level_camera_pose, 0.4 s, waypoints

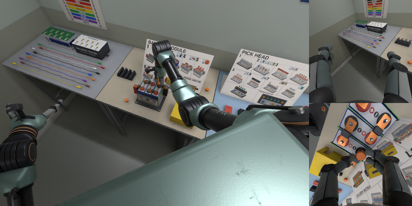R 31 641 524, 0 100 -1, -27 0 96, 24, tips 0 -21 145, 12 19 146, -12 21 146. L -445 452 262, -40 37 84, 91 25 32, 126, tips 0 75 145, 12 -74 147, -12 -74 147. Base. Camera 800, 0 86 51, 100 0 0
R508660381500600499473500596024t500500500i500500500m500500500 L389613315460537584591525532126t500500500i500500500m500500500 B500500500

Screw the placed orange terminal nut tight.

R508661381500600499461501592015t500504500i500495500m500494500 L389613316
